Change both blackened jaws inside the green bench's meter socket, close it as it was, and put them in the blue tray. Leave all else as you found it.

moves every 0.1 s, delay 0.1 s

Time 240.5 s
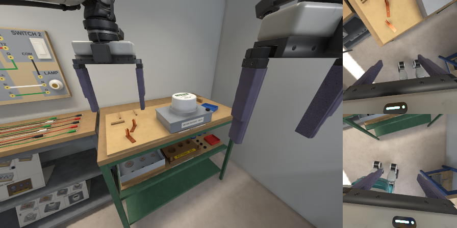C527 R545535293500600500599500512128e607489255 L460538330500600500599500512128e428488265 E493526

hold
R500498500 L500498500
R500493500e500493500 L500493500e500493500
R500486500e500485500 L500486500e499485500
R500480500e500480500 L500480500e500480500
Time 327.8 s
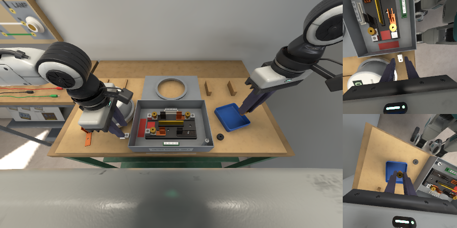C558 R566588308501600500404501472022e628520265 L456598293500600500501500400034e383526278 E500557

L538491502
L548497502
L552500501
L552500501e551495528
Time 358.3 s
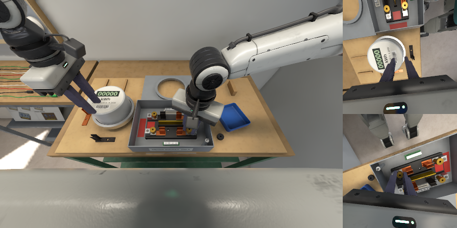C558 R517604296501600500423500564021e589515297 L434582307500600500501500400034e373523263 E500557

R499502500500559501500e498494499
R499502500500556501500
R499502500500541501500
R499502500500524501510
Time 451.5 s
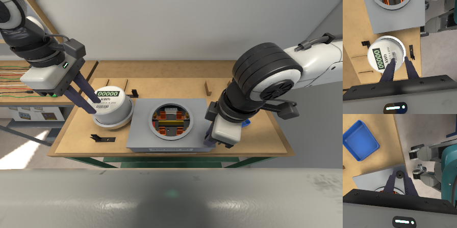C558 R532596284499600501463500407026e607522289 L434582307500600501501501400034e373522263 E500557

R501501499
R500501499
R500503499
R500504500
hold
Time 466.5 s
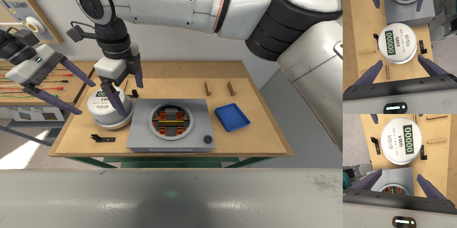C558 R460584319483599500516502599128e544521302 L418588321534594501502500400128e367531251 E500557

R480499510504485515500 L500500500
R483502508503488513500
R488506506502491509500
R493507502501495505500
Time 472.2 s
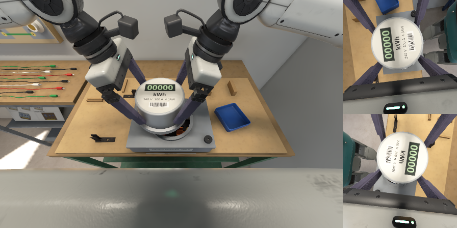C558 R507577306469595499498501600128e601525293 L482577306530595501502500400128e390516282 E500557

R508496495 L527496493
R499497498 L518496496
L512497498
L510497499
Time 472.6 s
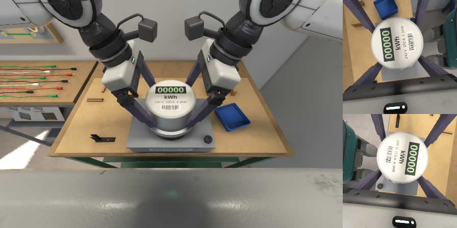C558 R512577304469595498498501600128e605526290 L487578304530595500502500400128e393515285 E500557

R491498501
L510497499
hold
hold
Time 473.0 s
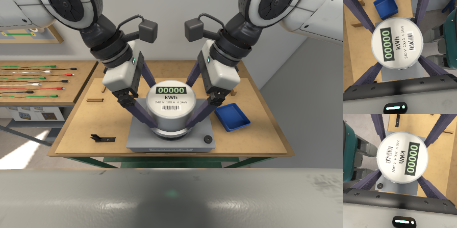C558 R512578304469595498498501600128e606526290 L487578304531595500502500400128e393516285 E500557

hold
R490497500 L509497498
R490500500501500504500 L509500498501500496500
R490503500e500501500 L509503498
R490506501501500505500e502503499 L509506499
R491507501 L509507499
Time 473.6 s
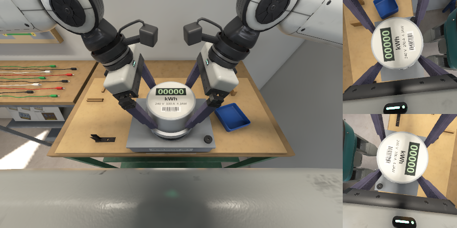C558 R512580304470595499497501600128e606527290 L487580304530595501503500400128e393517285 E500557

R491507500 L510507499
R491506500 L509506499
R491505501 L509504499
R491504501 L509504499
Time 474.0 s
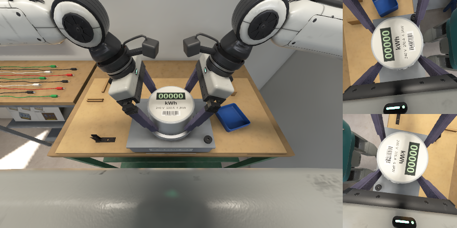C558 R512585304469595499497500600128e606529290 L487585304530595501503500400128e393519285 E500557

R491504500 L510504499
R491504500 L509504499
R491504501 L509504499
R491504501 L509504499
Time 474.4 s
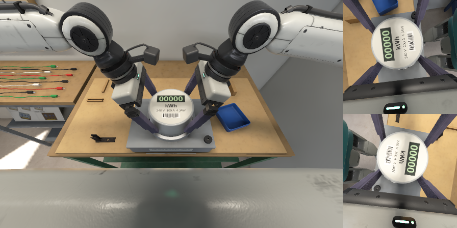C558 R512588304469595499497500600128e606531290 L487588304531595501503500400128e393520286 E500557

R491506501 L509506499
R491507501 L509507499
R491508501 L509507499
hold
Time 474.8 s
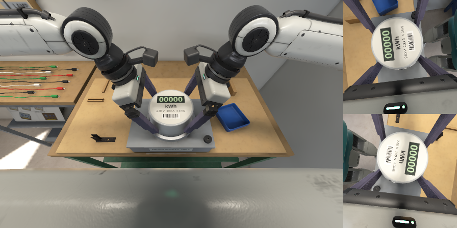C558 R512589305468595499497500600128e607532290 L487589305532595501503500400128e392521286 E500557

hold
R491506501 L509506499
R491504501 L509504499
R494502501 L506502499
R498500501 L503500499
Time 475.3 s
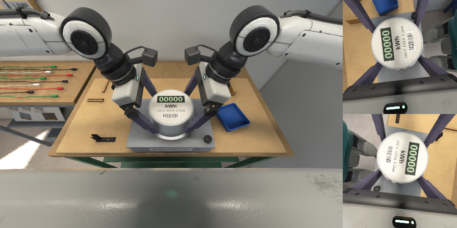C558 R512588305467594499497500600128e607532290 L487588304532595501503500400128e392521285 E500557

R504500501501501500500 L497500499500501499500
R509500501500501498500 L492500499500501502500
R512501501500500493500 L489501499500501507500e504490501
R510501500500500488482 L491501501500500511482
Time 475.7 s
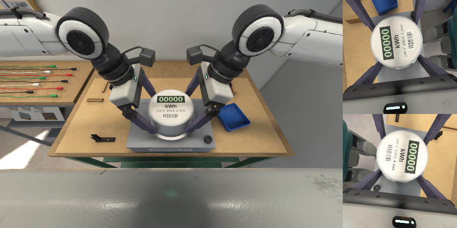C558 R515588305469595499498501600128e608531289 L485589304530595501502500400128e392520285 E500557

R506501500501500485500 L493501501500500515500
R505502500501500484500e471481516 L495501501500500517500
R503503500500500485500 L497503500500500515500
R502504500500500488500 L498505500500500511500
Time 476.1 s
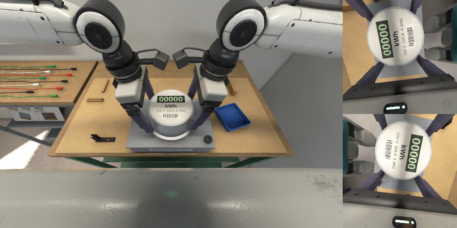C558 R517589305494600500497500600110e596524296 L482589304506600500502500400110e404513291 E500557

R500507500500500493500 L499507500500500507500
R500509500 L500509500
R500510500500500499500 L501510500500500501500
R500509500 L501509500
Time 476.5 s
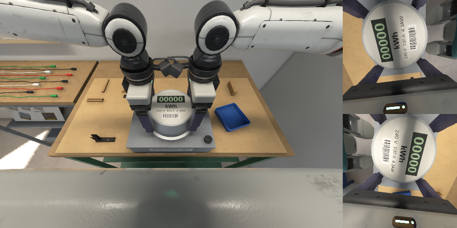C558 R517592305500600500497500600110e592524298 L482592304500600500502500400110e408514293 E500557

R499509500 L500508500
R500508500 L500509500
R500510500 L500511500
R500511500 L500511500
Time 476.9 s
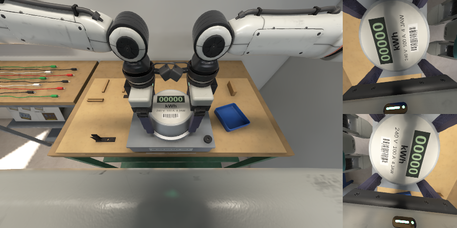C558 R517594305500600500497500600109e592526299 L482594304500600500502500400110e408515294 E500557

L500511500
hold
hold
R500504500 L500505500
R501498500 L499499500
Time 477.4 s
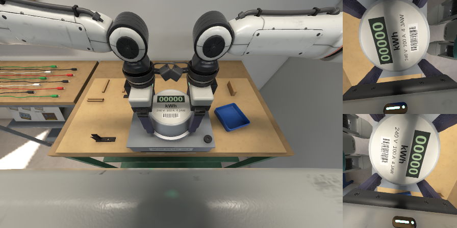C558 R517594305500600500497500600109e592526298 L482594304500600500502500400110e408515294 E500557

R504490500 L496491500
R510483500 L490484500e490490492
R520481500 L480482499e480491487
R529484500500500500460 L471485499500500500460e473495483
